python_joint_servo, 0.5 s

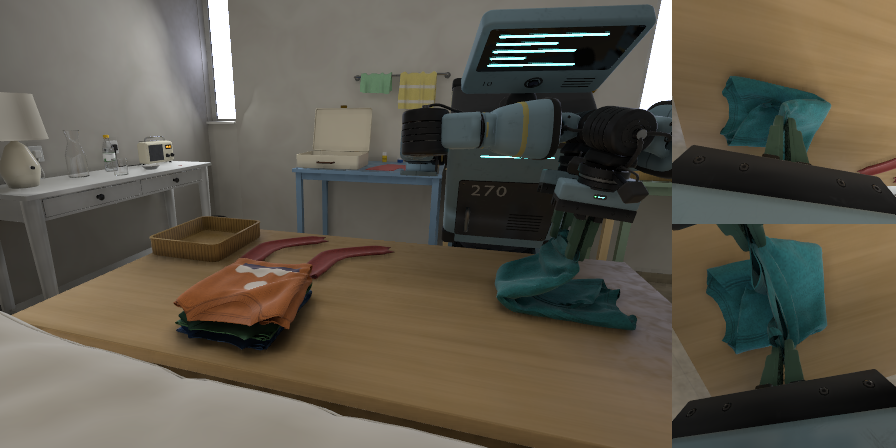R joints 132 -2 -87 101 93 -100 105, 397 66 126, 13 -14 -98, -5 -99 13, 5. L joints 125 24 -82 92 97 -94 -113, 525 64 127, -7 -11 -99, -3 -99 11, 5. Torso joints 299. Base. Camera 1243 -149 354, -92 -29 -27, -30 96 0
right.servo_j([2.305, -0.030, -1.522, 1.761, 1.624, -1.748, 1.826])
right.gripper.move(0.005)
left.servo_j([2.187, 0.412, -1.424, 1.599, 1.702, -1.647, -1.977])
left.gripper.move(0.005)
torso.move(0.299)
base.move(0.000, 0.000, 0.000)

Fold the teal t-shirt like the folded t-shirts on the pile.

right.servo_j([2.300, -0.141, -1.587, 1.655, 1.581, -1.692, 1.819])
right.gripper.move(0.000)
left.servo_j([2.148, 0.515, -1.439, 1.656, 1.679, -1.613, -2.029])
left.gripper.move(0.000)
torso.move(0.297)
